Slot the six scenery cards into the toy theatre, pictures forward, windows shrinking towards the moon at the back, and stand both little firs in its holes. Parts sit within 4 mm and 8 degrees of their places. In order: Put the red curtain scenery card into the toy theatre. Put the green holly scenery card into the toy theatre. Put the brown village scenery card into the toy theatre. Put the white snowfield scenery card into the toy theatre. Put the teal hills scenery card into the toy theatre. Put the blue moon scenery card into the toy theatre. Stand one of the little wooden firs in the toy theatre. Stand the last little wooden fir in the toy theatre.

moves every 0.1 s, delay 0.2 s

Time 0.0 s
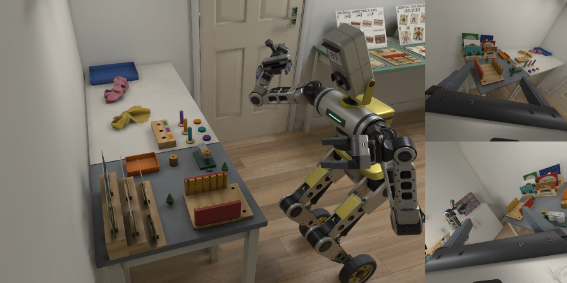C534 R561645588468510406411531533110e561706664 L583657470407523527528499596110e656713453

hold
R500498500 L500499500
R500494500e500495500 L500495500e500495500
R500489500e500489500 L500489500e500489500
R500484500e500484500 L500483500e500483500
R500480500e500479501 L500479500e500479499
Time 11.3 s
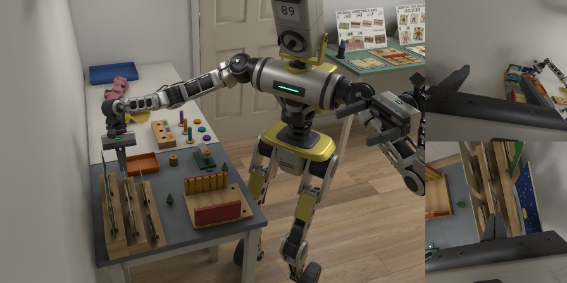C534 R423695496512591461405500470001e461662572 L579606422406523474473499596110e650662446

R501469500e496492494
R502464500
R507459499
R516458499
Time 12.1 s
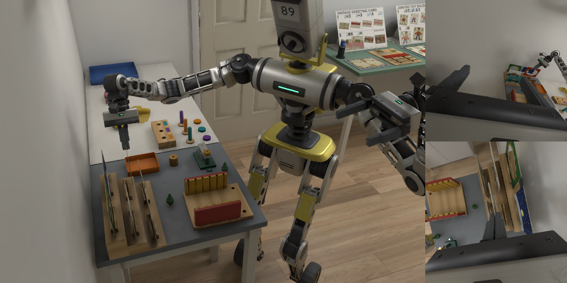C534 R431671496512591461404500470001e459654571 L579606422406523474473499596110e650662446

R555502496
R554502496500500499500
R554502496
R554502496e500501498
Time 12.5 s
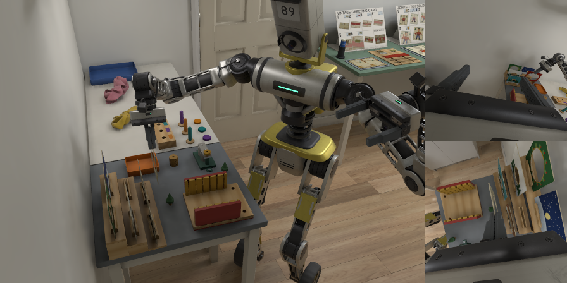C534 R454670494510592461404499472001e460658576 L579606422406523475473499596110e650662446

R555502496500500499500e500500493
R554502496500501499500
R554502496
R553501496e500500477
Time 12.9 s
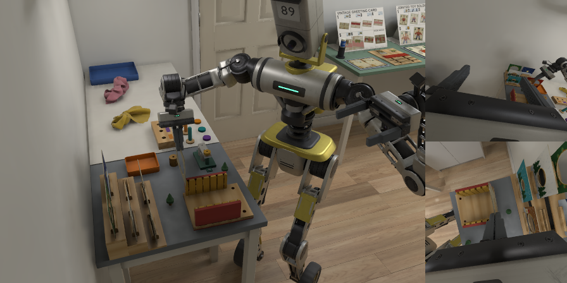C534 R477671493511592461404499472001e460659574 L579606422406523474473499596110e650662446

R554501496500500499500e500496473
R552502497e501493470
R546505497e504497471
R537509498
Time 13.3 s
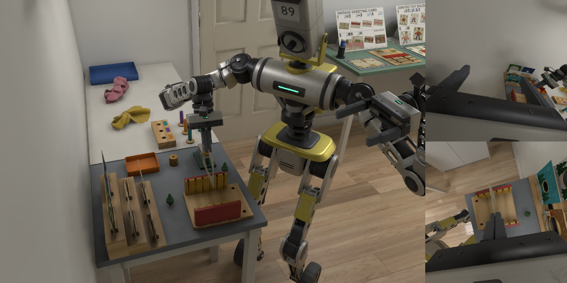C534 R500672491511592461404500473001e461660564 L579606422406523474473499596110e650662446

R523514498
R511517499
R503514500
R500510500
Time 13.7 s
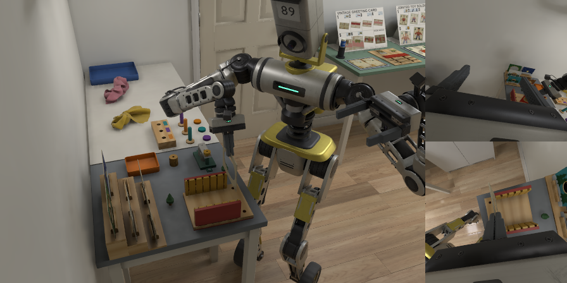C534 R516676490511592461404500473001e463661554 L579606422406523474473499596110e650662446

R500506500
R500504500
R500502500
hold
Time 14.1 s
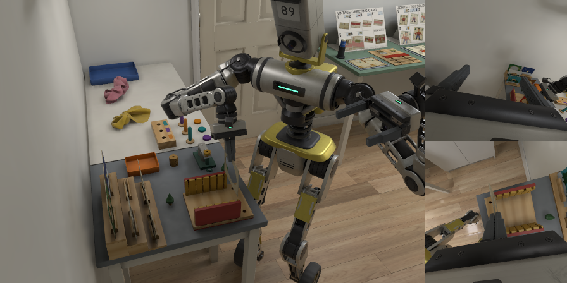C534 R517681490511591461404500473001e464663556 L579606422406523474473499596110e650662446

hold
R499503501500500501500
R499506501499500502500
R499508501
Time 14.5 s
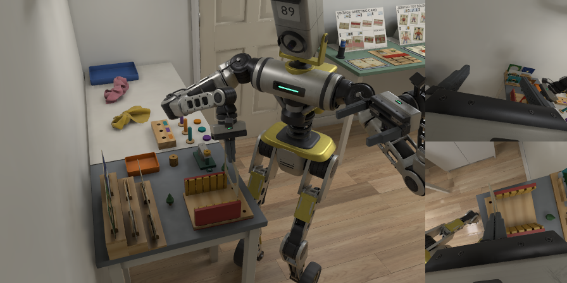C534 R517681490511591461404500473001e464664556 L579606422406523474473499596110e650662446

R500510501
R500513501
R500515500
R500521500
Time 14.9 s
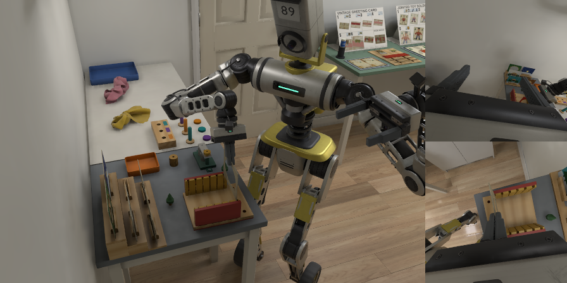C534 R516685491510591460404498473001e464665558 L579606422406523475473499596110e650662446

R500525500
R500525501
R500523500
R500518500
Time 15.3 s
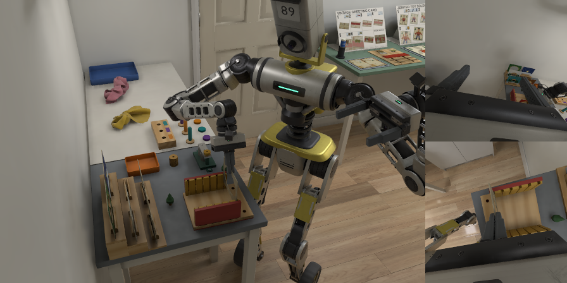C534 R516694490510591460404498473001e466668562 L579606422406523475473499596110e650662446

R500513500500500501515
R500507500
R500502500500500500500
hold
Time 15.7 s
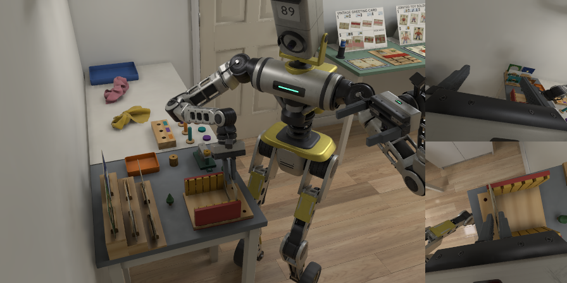C534 R516702491509591460404498473016e467671565 L579606422406523474473499596110e650662446

hold
hold
R500486500
R500473500
R500469500
